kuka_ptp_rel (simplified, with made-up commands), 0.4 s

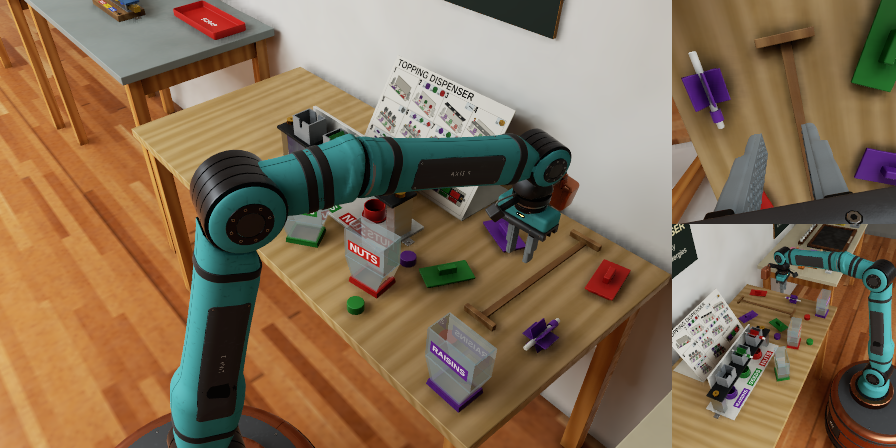R joints 11 9 94 0 76 -16, 737 -132 166, 0 0 -100, -9 100 0, 30. Base. Camera -52 -683 1000, 41 65 -64, 82 -56 -4

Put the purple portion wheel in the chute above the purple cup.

PTP_REL {A1 5.61, A2 3.86, A3 -0.98, A4 0.27, A5 -2.70, A6 -5.68}
